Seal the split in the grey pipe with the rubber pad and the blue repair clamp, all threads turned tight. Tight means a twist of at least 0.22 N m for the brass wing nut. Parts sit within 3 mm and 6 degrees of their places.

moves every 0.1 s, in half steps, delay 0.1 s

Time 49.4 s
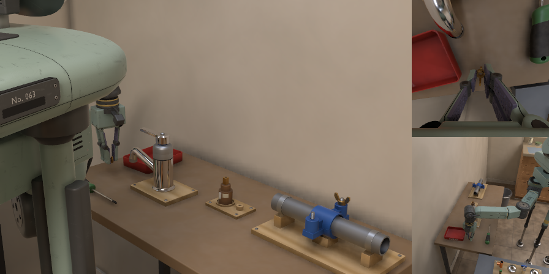C519 R432644638500600506417503444015e395595553

R551402493530486496500
R566408490530486494500
R577422487528488492500
R582430482527490490500
R589436477525490487500
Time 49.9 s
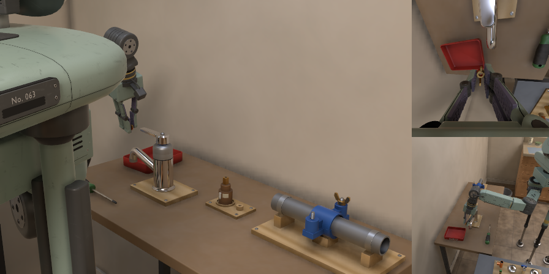C519 R450620634503594533425524438015e390584548

R594442474522488484500
R597452469514490483500
R599458463508490483500
R598464458501490486500
R596466454497492487500
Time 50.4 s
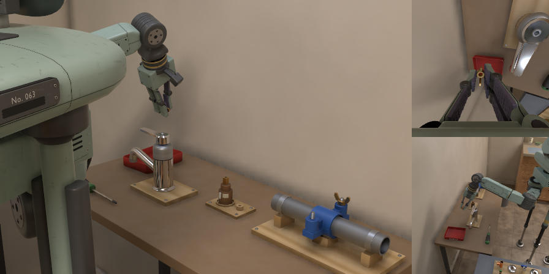C519 R476607625512589544437541435015e397578549

R595472450495492487500e547490517
R594476445493492484500
R593482443493490486500
R592482439493490486500
R591486432491492486500
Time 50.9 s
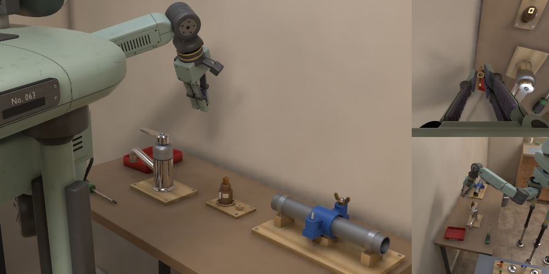C519 R502601609520589541448544427015e410574553

R588490430491492486500e548504515
R585494425490492488500e553518520
R581498424490492488500e552514516
R576500419490490488500e547500509
R575500414490490488500e546494504
